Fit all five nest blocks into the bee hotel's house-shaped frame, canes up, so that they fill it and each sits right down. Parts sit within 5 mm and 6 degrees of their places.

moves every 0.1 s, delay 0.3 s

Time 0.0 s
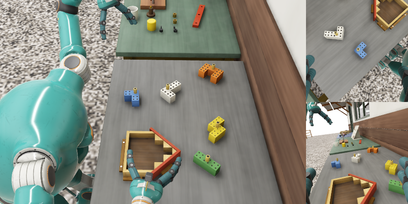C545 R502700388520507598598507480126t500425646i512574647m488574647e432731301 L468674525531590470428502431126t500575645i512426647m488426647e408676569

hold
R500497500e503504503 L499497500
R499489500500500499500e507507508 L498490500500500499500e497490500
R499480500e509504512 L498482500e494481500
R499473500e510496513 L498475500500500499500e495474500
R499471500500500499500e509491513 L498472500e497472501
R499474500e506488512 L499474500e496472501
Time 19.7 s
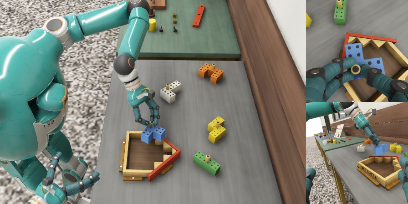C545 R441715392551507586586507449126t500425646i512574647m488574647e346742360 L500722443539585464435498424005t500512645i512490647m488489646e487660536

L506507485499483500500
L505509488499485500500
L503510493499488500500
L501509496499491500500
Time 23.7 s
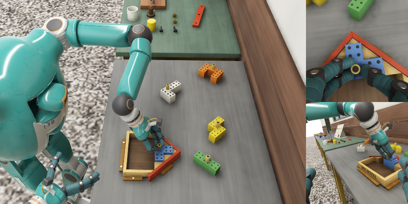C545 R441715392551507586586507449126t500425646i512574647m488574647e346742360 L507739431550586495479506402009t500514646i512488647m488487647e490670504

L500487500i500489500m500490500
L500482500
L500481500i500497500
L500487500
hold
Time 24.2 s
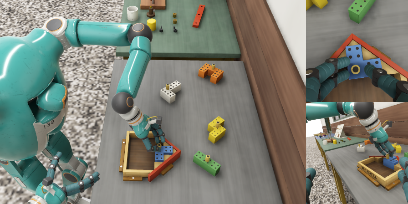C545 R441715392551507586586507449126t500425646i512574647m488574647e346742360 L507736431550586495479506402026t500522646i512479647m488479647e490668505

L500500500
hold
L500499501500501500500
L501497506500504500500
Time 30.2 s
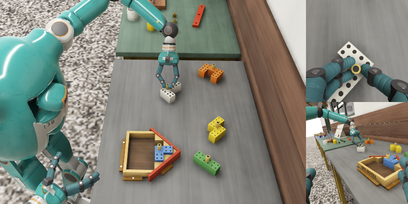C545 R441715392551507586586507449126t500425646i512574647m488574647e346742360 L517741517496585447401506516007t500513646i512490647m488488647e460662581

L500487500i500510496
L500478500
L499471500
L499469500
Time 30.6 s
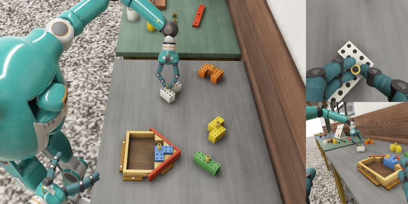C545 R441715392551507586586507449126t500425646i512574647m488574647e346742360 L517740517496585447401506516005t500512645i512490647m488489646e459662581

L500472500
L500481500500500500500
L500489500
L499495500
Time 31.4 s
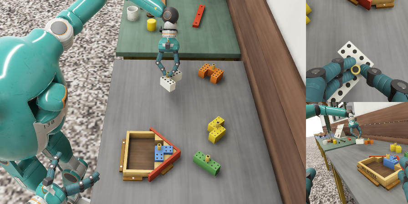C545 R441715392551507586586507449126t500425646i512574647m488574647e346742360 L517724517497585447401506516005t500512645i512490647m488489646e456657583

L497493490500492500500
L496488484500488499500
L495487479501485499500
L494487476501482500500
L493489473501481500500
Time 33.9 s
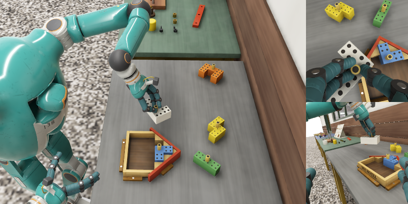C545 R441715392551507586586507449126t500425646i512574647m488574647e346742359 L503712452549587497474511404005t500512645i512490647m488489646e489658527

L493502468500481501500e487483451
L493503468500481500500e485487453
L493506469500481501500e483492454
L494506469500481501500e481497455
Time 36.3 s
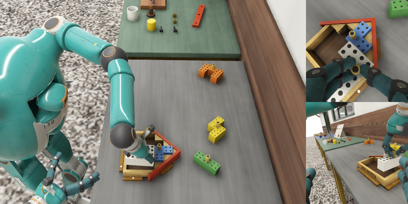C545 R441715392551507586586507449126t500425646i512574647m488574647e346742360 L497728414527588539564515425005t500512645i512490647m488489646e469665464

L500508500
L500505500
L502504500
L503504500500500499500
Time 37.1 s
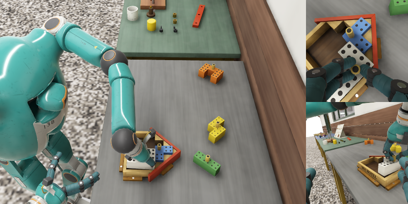C545 R441715392551507586586507449126t500425646i512574647m488574647e346742360 L498733414528588540564514425005t500512645i512490647m488489646e469669463

hold
hold
L500502499500500499500
L499506498500500498500
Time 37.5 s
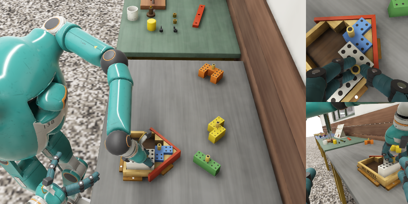C545 R441715392551507586586507449126t500425646i512574647m488574647e346742360 L496734414532586540565510425005t500512645i512490647m488489646e469668463

L499509497
L499510497
L500509499
L500508500
hold
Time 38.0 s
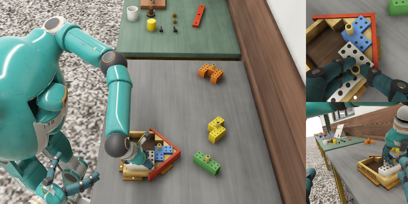C545 R441715392551507586586507449126t500425646i512574647m488574647e346742360 L496736413534585540565509425005t500512645i512490647m488489646e468670462

hold
hold
Lt500492497i500507497m500507497
Lt500497499i500502499m500502499
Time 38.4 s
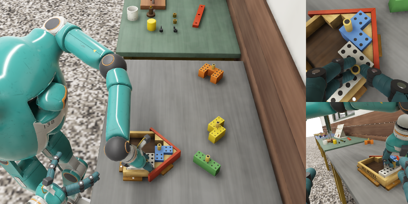C545 R441715392551507586586507449126t500425646i512574647m488574647e346742360 L496739413534585540565509425005t500512645i512490647m488489646e468672462

L500499500t500501500i500499500m500499500
Lt500502500i500498500m500498500
L500498500t500503500i500497500m500497500
L500497500t500504500i500496500m500496500
L500492500t500511500i500486499m500488500
L500488500i500489499m500491500
L500483500m500493500
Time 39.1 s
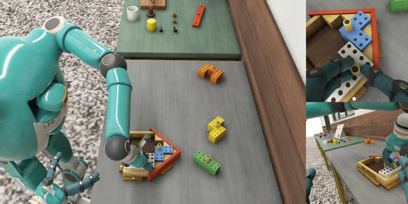C545 R441715392551507586586507449126t500425646i512574647m488574647e346742360 L496739413534585540565509424011t500515645i512487647m488486647e468671462

L500481500i500497500
L500486500
hold
hold
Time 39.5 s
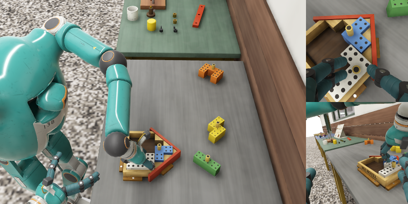C545 R441715392551507586586507449126t500425646i512574647m488574647e346742360 L496733413534585539565509425031t500525645i512476646m488477647e468668462

hold
L507495505500503499500
L515491511500507499500
L526489517500511499500
L533490522500514499500
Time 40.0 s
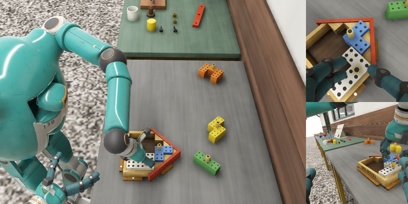C545 R441715392551507586586507449126t500425646i512574647m488574647e346742360 L496731413534585539565509424032t500525645i512476647m488476647e468666462

L539491526500516499500
L542493529500517500500
L544495530500517500500
L544496530499517499500
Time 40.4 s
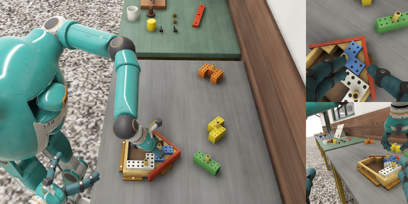C545 R441715392551507586586507449126t500425646i512574647m488574647e346742360 L508726421542585533550508414032t500525645i512476647m488476647e475661472

L544497529499518499500
L544498530499518499500
L544499530499518499500
L544499530499518499500
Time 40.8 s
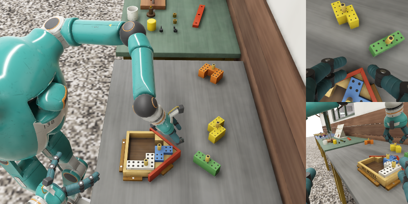C545 R441715392551507586586507449126t500425646i512574647m488574647e346742360 L527724434549585520527507404032t500525645i512476647m488476647e484658490

L544501530500517499500
L544503529500517499500
L540507527499516499500
L535510524499515499500
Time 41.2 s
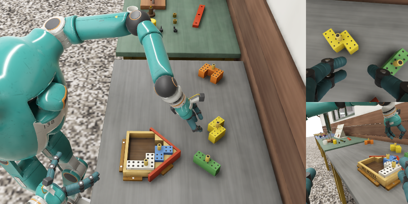C545 R441715392551507586586507449126t500425646i512574647m488574647e346742360 L546724446554584506501507400032t500525645i512476647m488476647e488658509

L527513518499513500500
L519515512499510500500
L510514506500507499500
L504512502500504499500
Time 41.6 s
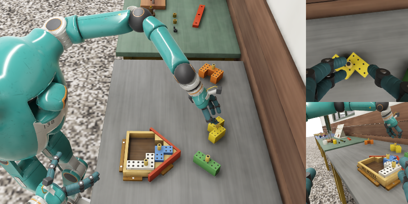C545 R441715392551507586586507449126t500425646i512574647m488574647e346742360 L562727457554584493478506403032t500525645i512476647m488476647e490662521

L501507500500502500500
L500502500
hold
hold
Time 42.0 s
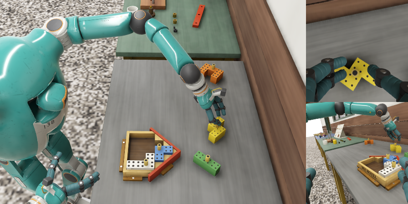C545 R441715392551507586586507449126t500425646i512574647m488574647e346742360 L566733460554583488469506405032t500525645i512476647m488476647e490666524

L498506501
L497512502501500500500
L498516503
L499515501
L499513501
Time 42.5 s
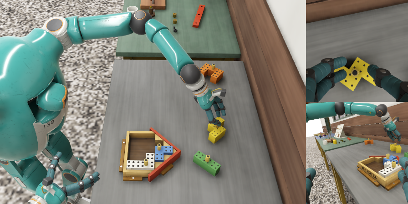C545 R441715392551507586586507449126t500425646i512574647m488574647e346742360 L565734460553584488469506405032t500525645i512476647m488476647e490667524

L500510500
L500506500
Le500497498
hold
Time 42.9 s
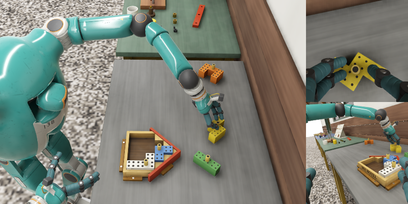C545 R441715392551507586586507449126t500425646i512574647m488574647e346742360 L565740460553584488469506405032t500525645i512476647m488476647e491669524

hold
Lt500496500i500504500m500504500
Lt500495500i500505500m500505500
Lt500495500i500505500m500505500
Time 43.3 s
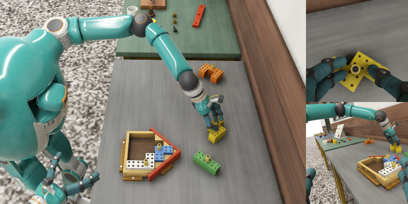C545 R441715392551507586586507449126t500425646i512574647m488574647e346742360 L565741460553584488469506405032t500525645i512476647m488476647e491669523

Lt500495500i500505500m500505500
Lt500495500i500505500m500505500
Lt500495500i500505500m500505500
Lt500495500i500505500m500505500
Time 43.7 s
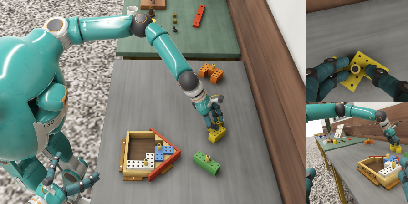C545 R441715392551507586586507449126t500425646i512574647m488574647e346742360 L565741460553584488469506405023t500520645i512480647m488481647e491669523

Lt500495500i500505500m500505500
Lt500495500i500505500m500505500
Lt500495500i500505500m500502500
Lt500499499i500501499
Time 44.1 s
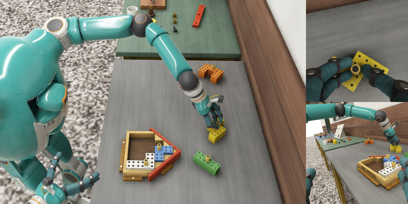C545 R441715392551507586586507449126t500425646i512574647m488574647e346742360 L565741460553584488469506405011t500515645i512486647m488486647e491669523

Lt500495497i500504498m500505498
Lt500490495i500508496m500509496
Lt500488494i500509496m500510495
L500499500t500488495m500509496
L500494500
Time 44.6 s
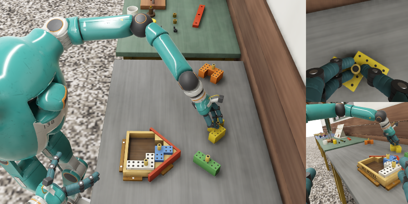C545 R441715392551507586586507449126t500425646i512574647m488574647e346742360 L565741460553584488469506405008t500513645i512488647m488488647e491669523

L500487500t500489496
L500477500
L500471500
L499469500
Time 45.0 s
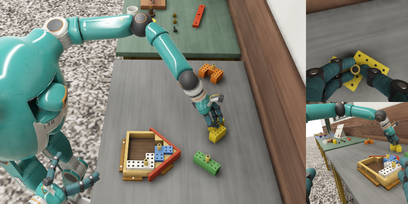C545 R441715392551507586586507449126t500425646i512574647m488574647e346742360 L565740460553584488469507405006t500512645i512489646m488489646e491669524

L499473500
L500481500
L500489499
L500495500
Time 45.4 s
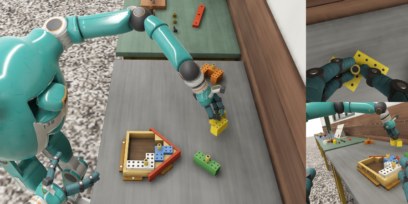C545 R441715392551507586586507449126t500425646i512574647m488574647e346742360 L565728460553584488469506405006t500512645i512489646m488488646e490664525

hold
hold
hold
L494492498500503500500
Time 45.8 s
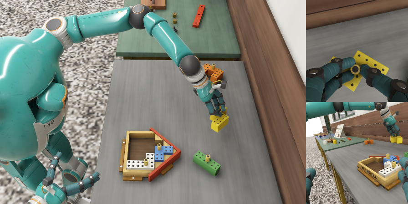C545 R441715392551507586586507449126t500425646i512574647m488574647e346742360 L565724460553584488469507405006t500512645i512489646m488488646e489661525

L488484496501506500500
L479477493501508500500
L471476490500510501500
L463478488500512501500
L458482486500513501500
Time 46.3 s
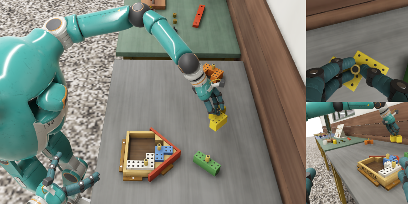C545 R441715392551507586586507449126t500425646i512574647m488574647e346742360 L562721460553584486465507407006t500511645i512489646m488488646e489659527

L455488484501514501500
L454492484501514501500e495489508
L453496483500514501500e496491506
L453497483500513501500e497493504
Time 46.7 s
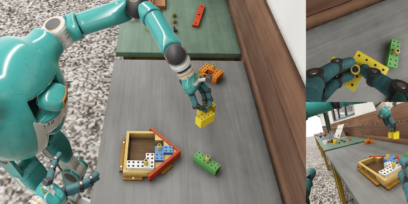C545 R441715392551507586586507449126t500425646i512574647m488574647e346742360 L547712454549584478450507414006t500511645i512489646m488488646e486653533

L453502484501513501500e498495502
L454503484501513501500
L455509483501514501500
L457516484501514501500
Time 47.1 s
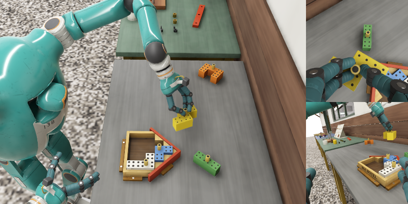C545 R441715392551507586586507449126t500425646i512574647m488574647e346742360 L527709447543585469433506426006t500511645i512489646m488488646e485650536

L464522487500513501500
L472526490500511501500
L483527494500509500500
L491525496500507500500
